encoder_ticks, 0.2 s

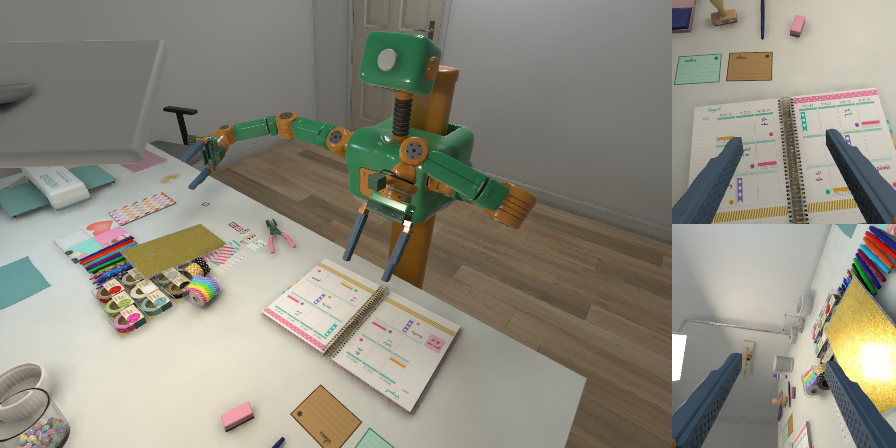R joints 43 94 -55 56 6 65 -11, 430 -439 912, 88 46 -11, -6 -12 -99, 80. L joints 112 52 -76 119 -96 98 68, 413 168 911, 57 1 -82, 4 -100 2, 80. Torso joints 599. Camera 846 465 1375, -62 -54 -58, -65 76 0
2538,3114,1424,2680,2117,2783,1923,80,3321,2637,1187,3397,960,3159,2820,80,599

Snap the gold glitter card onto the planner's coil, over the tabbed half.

2559,3112,1419,2675,2099,2787,1938,80,3326,2635,1193,3389,966,3166,2814,80,576
